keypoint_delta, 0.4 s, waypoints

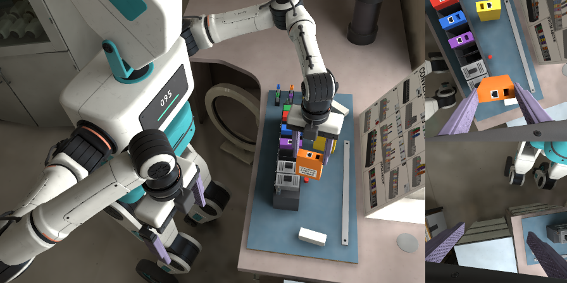R -146 726 352, 0 100 0, 48 0 88, 128. L 167 897 631, 1 100 -1, 92 -2 -39, 69. Base. Camera 1138, -9 78 62, 99 11 0

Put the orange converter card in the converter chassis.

R500500501499501499499501499 L466505578490501522506499486 B500500500
